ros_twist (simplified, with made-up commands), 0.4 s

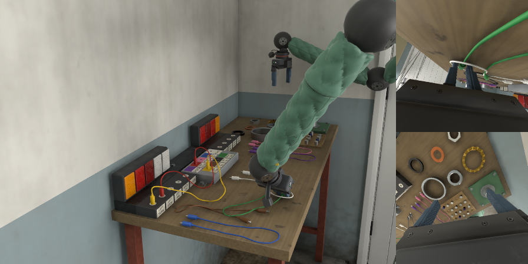R 887 5 256, 0 0 -100, 0 -100 0, 110. L 412 637 17, 13 -70 -70, 98 19 0, 20. Camera -274 1626 604, 71 -64 -30, -67 -74 -3

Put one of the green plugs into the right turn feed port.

right_twist: {linear: {x: 0.000, y: 0.000, z: 0.000}, angular: {x: 0.00, y: 0.00, z: 0.00}}
right_gripper: {position: 0.110}
left_twist: {linear: {x: -0.001, y: -0.002, z: 0.000}, angular: {x: 0.00, y: 0.00, z: 0.00}}
left_gripper: {position: 0.000}
